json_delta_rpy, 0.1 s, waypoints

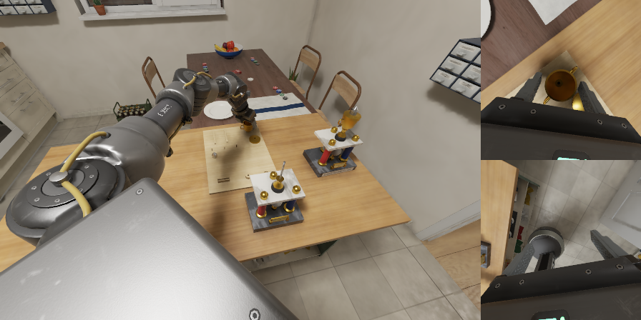R 527 -352 265, 0 0 -100, 0 -100 0, 110. L 729 530 58, 44 1 -90, 5 -100 1, 72. Base. Head 41 48. Camera 110 51 638, 51 44 -74, 65 -76 0

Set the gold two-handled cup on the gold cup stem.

{"right": {"position": {"x": 0.2, "y": 0.0, "z": -0.2}}, "left": {"position": {"x": 0.1, "y": -0.1, "z": -0.6}, "grip": 0.59}, "head": {"pan": -0.3, "tilt": -0.1}}
